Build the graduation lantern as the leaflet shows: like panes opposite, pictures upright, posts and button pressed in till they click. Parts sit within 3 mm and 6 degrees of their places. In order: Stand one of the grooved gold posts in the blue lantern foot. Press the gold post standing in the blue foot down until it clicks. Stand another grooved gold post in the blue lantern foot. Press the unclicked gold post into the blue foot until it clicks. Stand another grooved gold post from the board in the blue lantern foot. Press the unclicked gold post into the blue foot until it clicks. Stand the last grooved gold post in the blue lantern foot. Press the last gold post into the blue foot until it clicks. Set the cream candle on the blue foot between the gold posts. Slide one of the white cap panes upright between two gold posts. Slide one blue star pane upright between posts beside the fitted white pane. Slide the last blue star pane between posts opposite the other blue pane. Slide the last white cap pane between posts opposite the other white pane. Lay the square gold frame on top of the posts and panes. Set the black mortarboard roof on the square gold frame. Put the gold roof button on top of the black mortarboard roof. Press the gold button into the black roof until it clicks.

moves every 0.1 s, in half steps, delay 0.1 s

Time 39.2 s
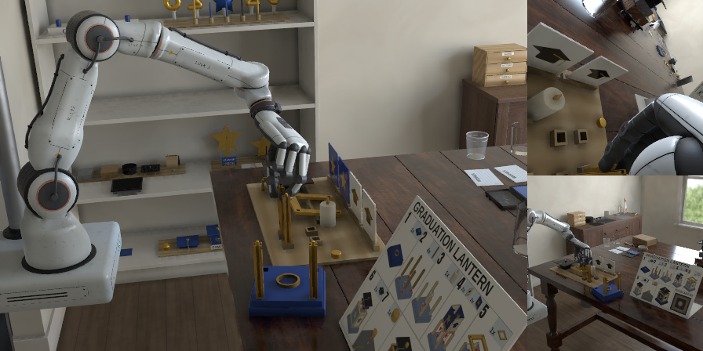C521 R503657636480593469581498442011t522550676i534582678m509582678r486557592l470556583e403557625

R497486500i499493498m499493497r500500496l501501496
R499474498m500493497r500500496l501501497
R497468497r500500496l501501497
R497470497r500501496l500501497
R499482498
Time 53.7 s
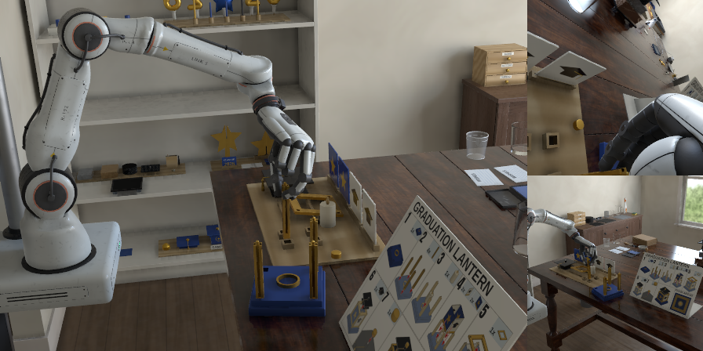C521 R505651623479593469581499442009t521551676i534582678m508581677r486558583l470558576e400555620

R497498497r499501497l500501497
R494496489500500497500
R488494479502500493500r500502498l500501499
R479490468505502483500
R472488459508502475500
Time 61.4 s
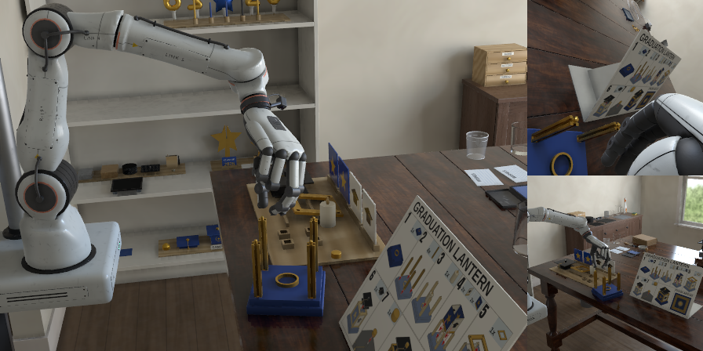C521 R498638578477594477569500428033t528537678i534591678m509591678r486557594l470556584e387551608

hold
hold
R503500510
R509504524502498496500t500498499i500503500m500502500
R515510544503494487500t500496499i500504500m500504500
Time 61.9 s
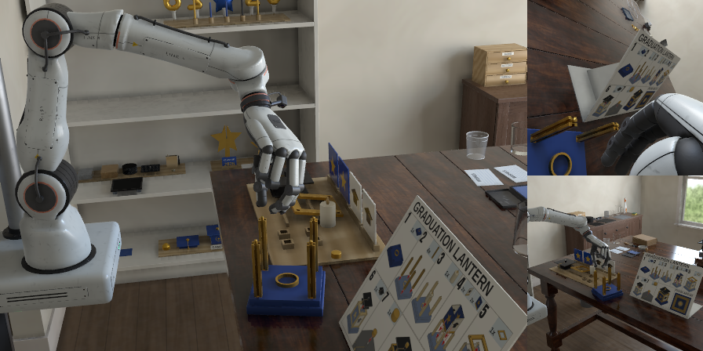C521 R499638580477595477569500428029t522541677i534591678m509591678r486557594l470556584e387551608

R519512559505492478500t500498500i500502500m500502500
R521514565507490471500t500494500i500506500m500506500
R523514564511488468500t500497500i500503500m500503500
R526516571512486470500t500492500i500508500m500508500
R528518580511486476500t500498500i500502500m500502500
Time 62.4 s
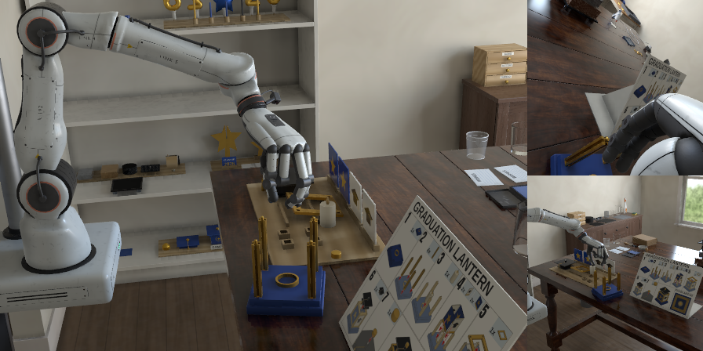C521 R507642596501598482574487434041t521535676i534598678m509598678r486557594l470556584e382550609

R532522585509486482500t500494500i500506500m500506500
R537522588506486488500
R540522591502486490500i500503500
R540522591502486493500
R541522590500488497500
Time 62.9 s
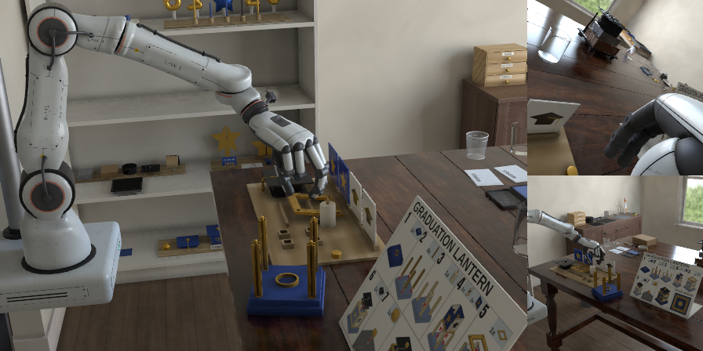C521 R518648621516598487580480444054t521529676i534604678m509604678r486557594l470556584e390551614

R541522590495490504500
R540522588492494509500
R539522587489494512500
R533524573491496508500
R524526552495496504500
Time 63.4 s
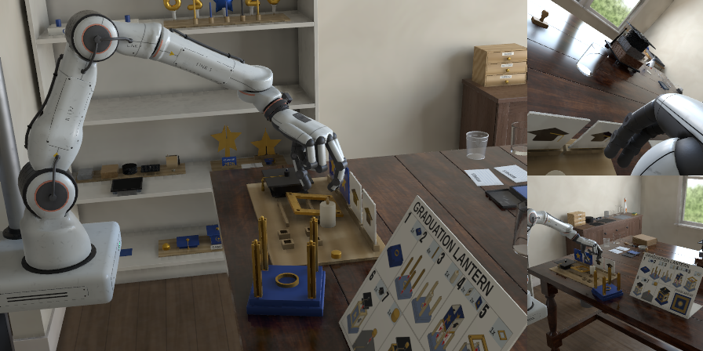C521 R529655645510598481585482451054t521529676i534604678m509604678r486557594l470556584e408560627

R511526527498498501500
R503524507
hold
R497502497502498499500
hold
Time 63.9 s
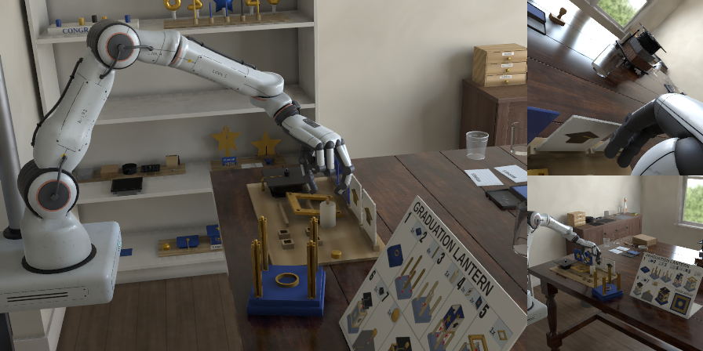C521 R532661651509597479586482452054t521529676i534604678m509604678r486557594l470556584e412563630

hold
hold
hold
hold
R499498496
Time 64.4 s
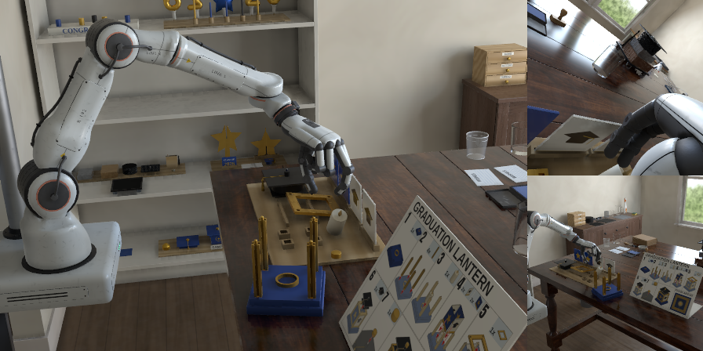C521 R532661651509597479586482453054t521529676i534604678m509604678r486557594l470556584e412562630

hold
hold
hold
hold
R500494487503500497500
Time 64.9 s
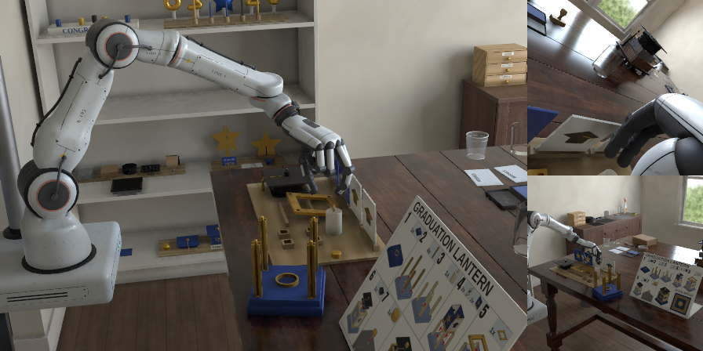C521 R532661651509597479586482453054t521529676i534604678m509604678r486557594l470556584e412562630

R504492473505502496500
R509488457503506497500
R513490449502510499500
R511500460498510501500
R507510477495506504500
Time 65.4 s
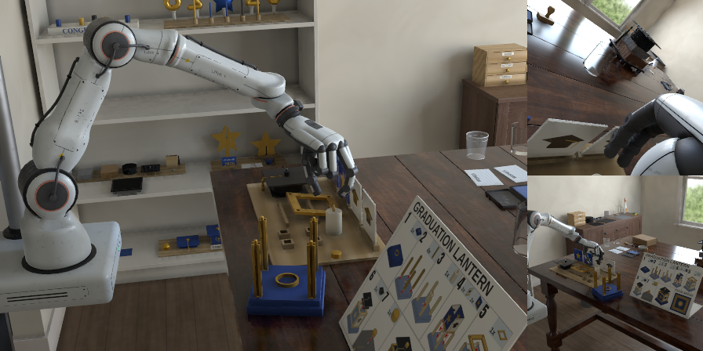C521 R535659642510598481583482448054t521529676i534604678m509604678r486557594l470556584e413562627

R501508492
hold
hold
hold
R499512498
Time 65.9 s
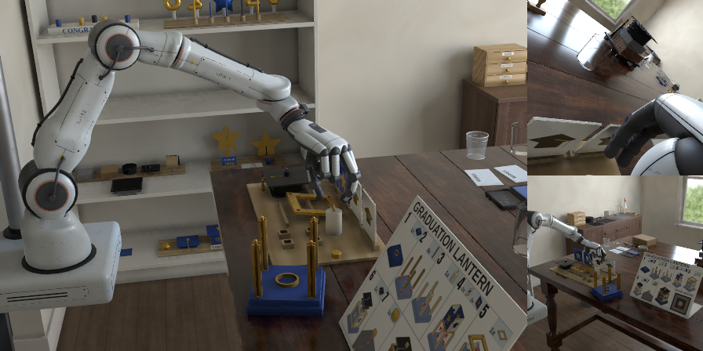C521 R535660640508597479583482447054t521529676i534604678m509604678r486557594l470556584e414563627

R499526498
R497542497
R497548497t500503500i500498500m500497500
R499542498i500499500m500498500r500500499
R499532498t500507499i500498500m500497499r500500497l501500498
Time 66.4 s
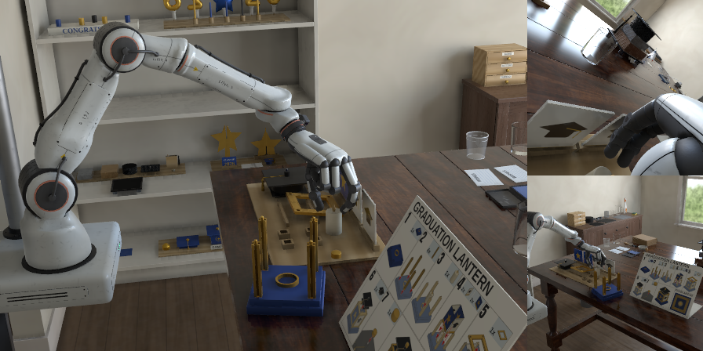C521 R535670640508597479583482447052t521530676i534603678m509603678r486557594l470556584e417565629

R496516498t500499500i500501500m500499500r499500500l501500500
Rt500503500i500498500m500498500r499500500
Rt500499500r500500502
Rt500502500i500499500r501500500
Rt500505499i500497499m500497499r500500497l500500498
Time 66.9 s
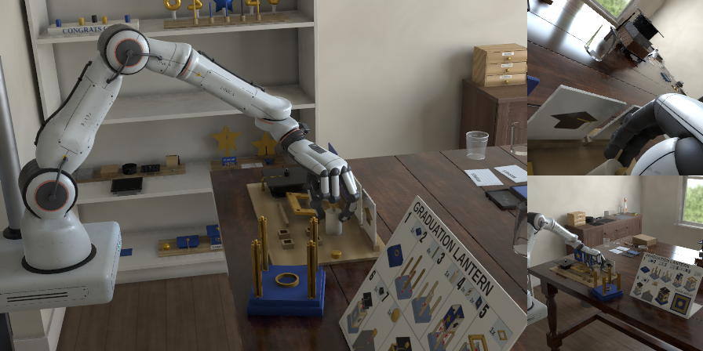C521 R535674640508597479583482447046t522533676i534601678m509600678r486557594l470555584e418566629

Rt500503500i500496500m500495500r499500500l500500501
Rr499500501l500500501
R499498498t500501501i500497501m500496501r500500502
Rt500502501i500496500m500495500
Rt500503500i500495500m500495500
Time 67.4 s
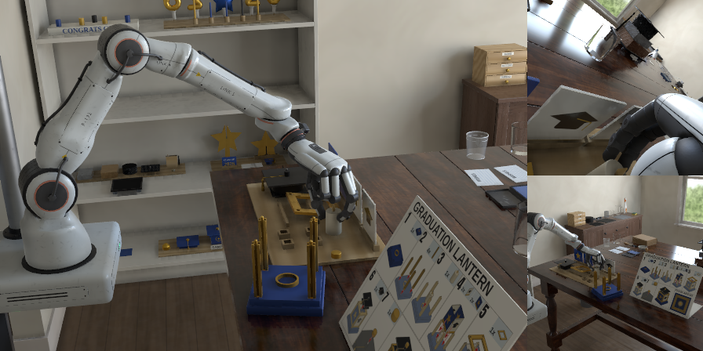C521 R535674640508597479583482447037t522537677i534596678m509594678r486557594l470555585e418566629

Rt499500500i500495500m500499500
Ri500499500
Rt500505499m500497499r500500499l500500499
Rt501510498i499498499m500495498r500500496l501500496
hold
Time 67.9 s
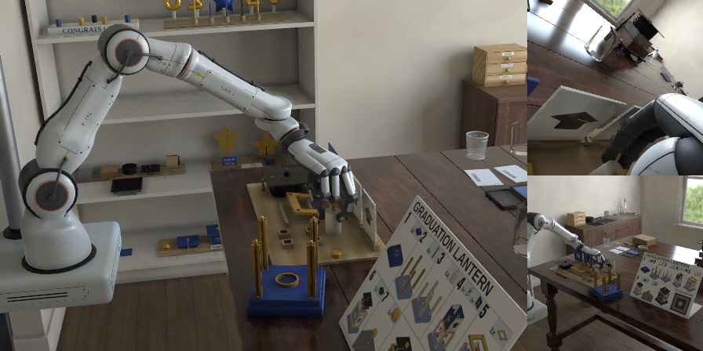C521 R535674640508597479583482447034t521538676i534594678m509593678r486557593l470555584e418566629

R499496498i499496499m500495498r500500496l502501496
R499488498r500500496l501501496
R499478498r500500496
R499472498t501509498r500501496l500501497
R499472498r500501496l500501497
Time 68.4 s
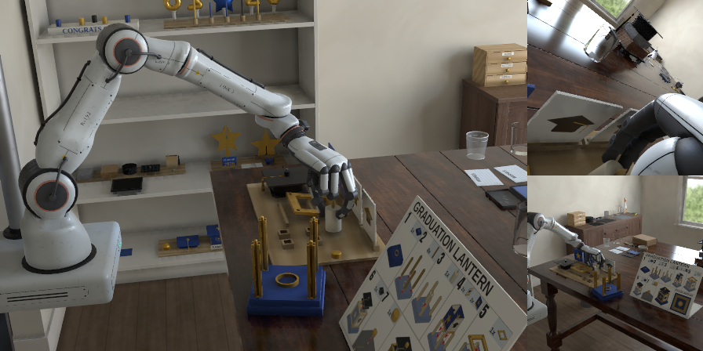C521 R535670640508597479583482447033t522538676i533593678m509592678r486557586l470557578e417565629

R497482497r500501496l500501497
Ri500496499r500501496l500501497
Rl500501497
R499498498r499502498l500501498
R499496498
R497486497500502500500
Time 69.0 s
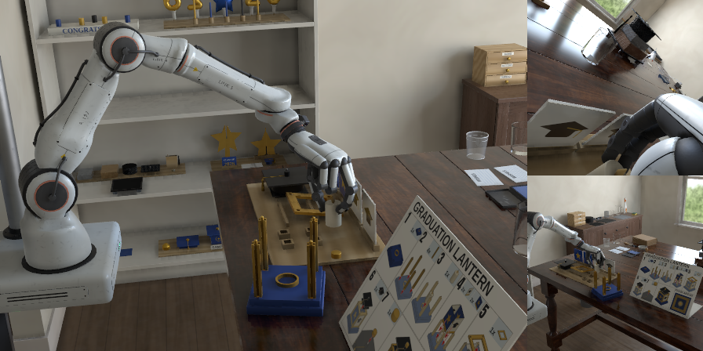C521 R535668640508597479583482447033t522538676i534593678m509592678r486559581l469559573e416564628

R495472491502504499500r500502499l500501499
R489452473506510495500
R480440452510516490500
R472438433513520487500t500510498
R466446422516522485500m500495498
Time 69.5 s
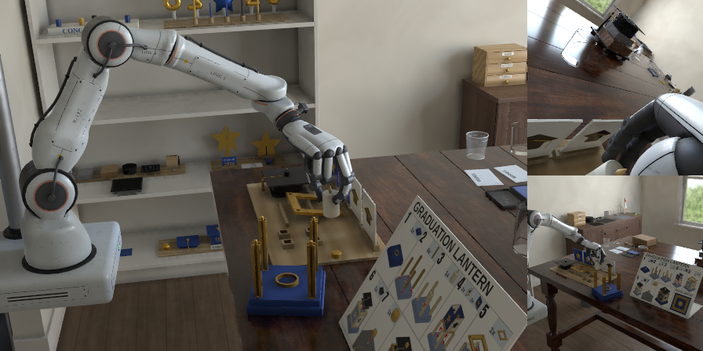C521 R531656631513598484575480437033t522538676i534593678m509592678r486561580l469560572e407558622

R466454419514528486500t500511498i499495499m500494498
R467458421512532490500
R471460426507532497500
R471460426504534502500
R471460426505536503500
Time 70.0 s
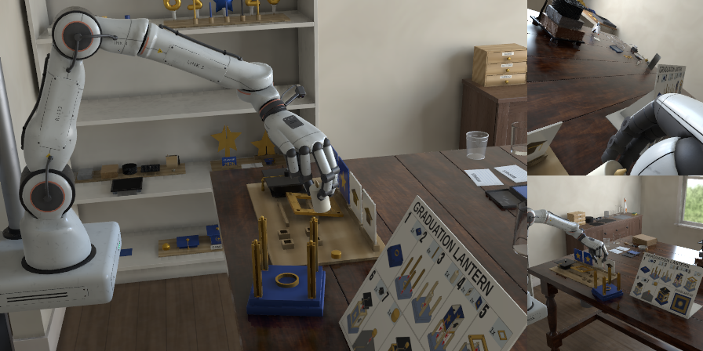C521 R523644610518598491552483416033t521538677i533593678m509592678r486561580l469560572e397553615

R472462430505536503500
R471460429503536503500
R471462429504536505500
R474464429503534507500
R475466428503534513500
